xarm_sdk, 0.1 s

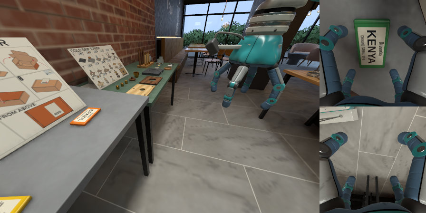R 408 -194 923, 0 0 -100, 64 -77 0, 101, tips 0 -57 123, 57 0 123, 0 57 123, -57 0 123. L 273 721 818, 1 -1 -100, -13 -99 1, 100, tips 0 56 124, 57 0 123, 0 -57 124, -56 0 123. Base. Head 0 33. Camera 166 0 1045, 84 0 -54, 0 -100 0
right.set_servo_cartesian([407.9, -194.2, 922.8, -179.8, 0.0, 39.7])
right.set_gripper_position(678)
right.move_thumb(0.0, -57.1, 122.9)
right.move_index(57.0, 0.0, 123.1)
right.move_middle(0.0, 56.9, 123.0)
right.move_ring(-57.3, 0.0, 123.1)
left.set_servo_cartesian([272.6, 721.3, 818.2, 179.4, -0.4, -7.5])
left.set_gripper_position(672)
left.move_thumb(0.0, 56.5, 123.5)
left.move_index(56.8, 0.0, 123.4)
left.move_middle(0.0, -56.7, 123.6)
left.move_ring(-56.1, 0.0, 123.3)
base.move(0.0, 0.0, 0.0)
head.move(0.1, 32.9)

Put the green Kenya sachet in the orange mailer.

right.set_servo_cartesian([408.1, -194.0, 922.7, -179.8, 0.0, 39.7])
right.set_gripper_position(679)
right.move_thumb(0.0, -57.3, 122.9)
right.move_index(56.9, 0.0, 123.1)
right.move_middle(0.0, 57.3, 123.2)
right.move_ring(-56.9, 0.0, 123.1)
left.set_servo_cartesian([271.3, 723.4, 790.0, 179.5, -0.4, -7.5])
left.set_gripper_position(675)
left.move_thumb(0.0, 56.6, 123.5)
left.move_index(57.1, 0.0, 123.4)
left.move_middle(0.0, -57.0, 123.5)
left.move_ring(-56.5, 0.0, 123.3)
head.move(-0.1, 32.9)
